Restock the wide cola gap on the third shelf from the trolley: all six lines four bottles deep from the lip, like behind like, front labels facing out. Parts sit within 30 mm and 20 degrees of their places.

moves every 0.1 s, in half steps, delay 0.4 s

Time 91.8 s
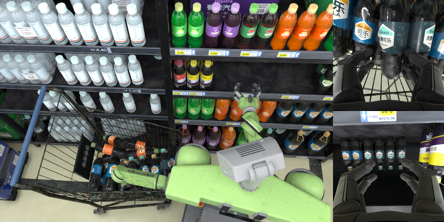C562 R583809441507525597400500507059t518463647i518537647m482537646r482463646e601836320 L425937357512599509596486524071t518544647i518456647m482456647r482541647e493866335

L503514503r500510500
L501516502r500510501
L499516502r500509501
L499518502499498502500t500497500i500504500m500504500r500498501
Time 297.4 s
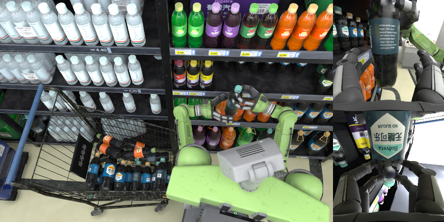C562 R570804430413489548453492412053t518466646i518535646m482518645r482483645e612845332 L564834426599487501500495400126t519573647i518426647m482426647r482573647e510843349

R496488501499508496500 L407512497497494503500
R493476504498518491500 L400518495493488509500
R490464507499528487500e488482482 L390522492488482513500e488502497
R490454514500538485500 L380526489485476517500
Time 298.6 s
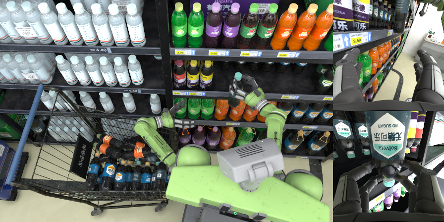C562 R570790440449504586414498449053t518466646i518535646m482518645r482483645e606839328 L507847425593510535537480409126t519573647i518427647m482427647r482573647e500843345

R529510506510548501500 L383522465481462530500
R524510525510534501500 L385520459479462530500
R517510550506518500500 L387518452475462528500
R512502570 L388514446474462528500
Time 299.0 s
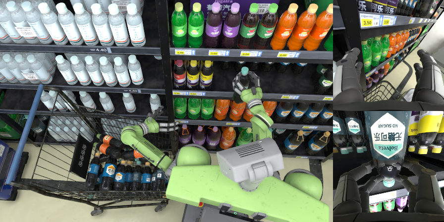C562 R577786443489506599401500489053t519466646i518535646m482518645r482483645e600839330 L481854423577532555563479425126t519573647i518427647m482427647r482573647e496841343

R509498577 L392508441474462526500
R509502577 L392504434473462524500
R507512571 L393500431473464524500
R507524564 L395496429473466522500
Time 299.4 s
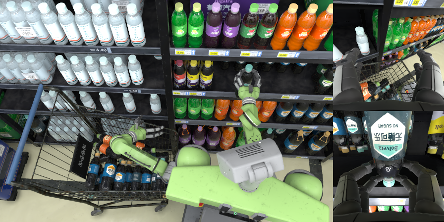C562 R582788450509500600400500509053t519466645i518535646m482518645r482483645e596841333 L456859414552554566584483448126t519573647i518427647m482427647r482573647e492840341

R507534558500500500500i500450475m500460477r500539477 L406494434476470520500
R508536554e501496519 L421492442479474517500e471500498
R507532543e499500525 L442490455484480512500e483502501
R504526530e499502518 L459490468489486509500e484498500
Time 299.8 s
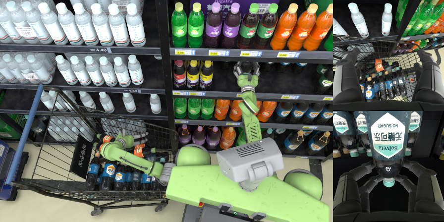C562 R583791467509500600400500509053t519466645i518535646m482518645r482483645e595837344 L433861401525573564596491474126t519573647i518427647m482427647r482573647e488838339

R503520518 L478494481494492507500
R504514509 L493496490
R503510503 L500498494
R502510501
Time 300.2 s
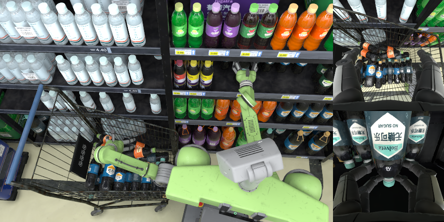C562 R584798478509500600400500509053t519466645i518535646m482518645r482483645e595836350 L417860391507582556600498491126t519573647i518427647m482427647r482573647e483837338

hold
hold
hold
hold
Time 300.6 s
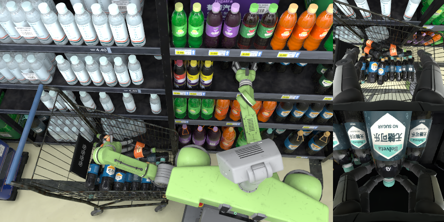C562 R584800480509499600400500509053t519466645i518535646m482518645r482483645e595836352 L415860389504583555600500493126t519573647i518427647m482427647r482573647e482837338

Rt500535485m501461477 L504498499
hold
hold
hold
R502500499
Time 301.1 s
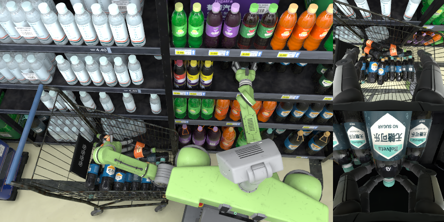C562 R584800481509499600400499509053t519466645i518535646m482518645r482483645e595836352 L415860389504583555600500493126t519573647i518427647m482427647r482573647e482837338

R504490501
R506488510m501461478r501539478
R507486519
R507494519
